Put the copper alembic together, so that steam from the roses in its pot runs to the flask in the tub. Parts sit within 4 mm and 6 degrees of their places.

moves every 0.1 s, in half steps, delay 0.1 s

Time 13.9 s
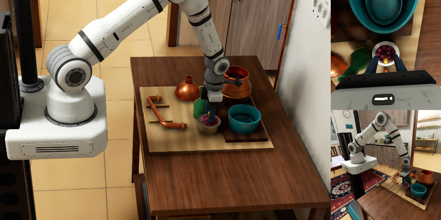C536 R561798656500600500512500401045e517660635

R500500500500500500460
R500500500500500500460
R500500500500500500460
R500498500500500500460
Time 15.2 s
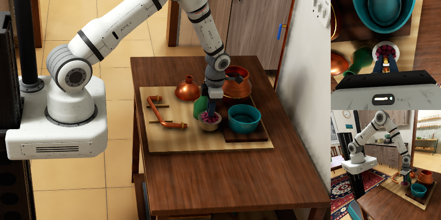C536 R561792656500600500512500401016e514656634

R501384502
R504386509
R515400531
R530418555
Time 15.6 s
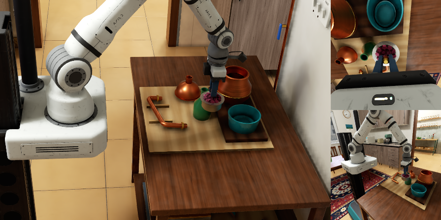C536 R561769657500600500512500401016e504642628

R543448577
R552476593
R556494600
R556500600
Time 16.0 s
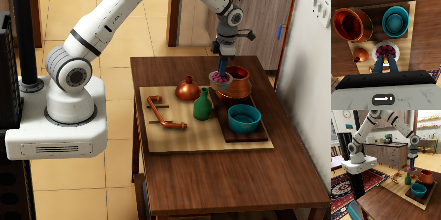C536 R569757671500600500512500401016e504645633

R554500599
R550500594
R545500583
R538500566
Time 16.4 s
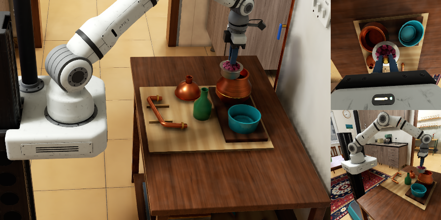C536 R581757692499600499512499401016e511660645

R524498544
R514498527
R508498511
R503500505
